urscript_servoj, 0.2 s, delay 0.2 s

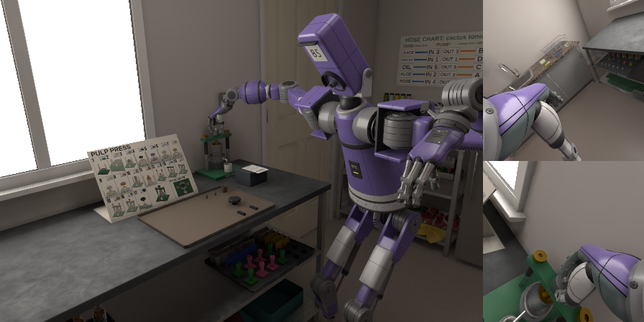R joints 83 113 -69 66 100 -50 8, 248 -787 230, 0 1 -100, 62 -79 -1, 25, tips 14 27 124, 24 68 125, 6 66 125, -10 41 63. L joints 114 113 -60 122 96 -78 17, 329 452 322, 0 0 -100, -100 -9 0, 96, tips 15 12 123, 21 -106 124, 4 -106 125, -13 -107 122. Torso joints 431. Base. Camera 980 881 611, -44 -85 -29, -88 47 -3
servoj([1.4481, 1.9681, -1.1991, 1.1456, 1.7472, -0.8768, 0.1471]) # right
rq_move(190) # right
set_thumb([0.014, 0.027, 0.124]) # right
set_index([0.024, 0.068, 0.125]) # right
set_middle([0.006, 0.066, 0.125]) # right
set_ring([-0.010, 0.041, 0.063]) # right
servoj([1.9967, 1.9793, -1.0395, 2.1365, 1.6817, -1.3691, 0.2889]) # left
rq_move(0) # left
set_thumb([0.015, 0.012, 0.123]) # left
set_index([0.021, -0.106, 0.124]) # left
set_middle([0.004, -0.106, 0.125]) # left
set_ring([-0.013, -0.107, 0.122]) # left
set_torso([0.431])
set_base([0.000, 0.000, 0.0000])

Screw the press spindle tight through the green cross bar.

servoj([1.0753, 1.9306, -0.9186, 1.2316, 1.3339, -1.1508, 1.2208]) # right
rq_move(230) # right
set_thumb([0.017, 0.044, 0.119]) # right
set_index([0.023, 0.058, 0.123]) # right
set_middle([0.006, 0.057, 0.122]) # right
set_ring([-0.010, 0.041, 0.059]) # right
servoj([1.9962, 1.9786, -1.0401, 2.1355, 1.6817, -1.3685, 0.2885]) # left
set_base([0.000, 0.000, 0.0002])
